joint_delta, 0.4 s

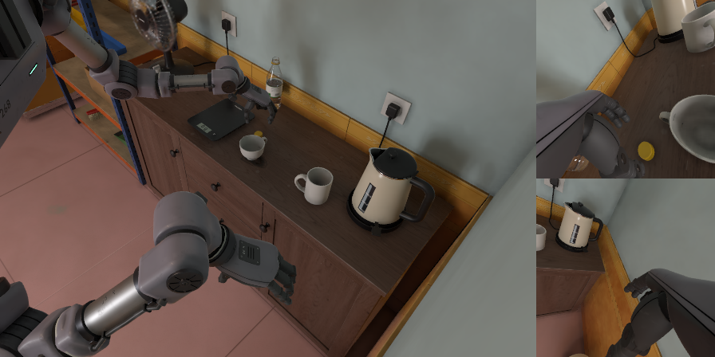R joints 17 31 114 -151 90 -168, 506 -274 291, 0 0 -100, 100 0 0, 96, tips 15 -12 123, 26 105 124, 5 106 125, -16 106 122, -40 102 103. L joints 11 23 80 22 -54 0, 537 443 80, 0 0 -100, -100 -6 0, 63, tips 15 -7 125, 24 -85 126, 5 -84 125, -11 -40 66, -27 -38 59. Torso joints 581. Base. Camera 493 -582 907, 6 67 -74, 100 -4 4

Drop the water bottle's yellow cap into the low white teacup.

R500499500500500500500 L506495469505525487497t500497500i500502500m500500500r500500500l500500499 B500500500
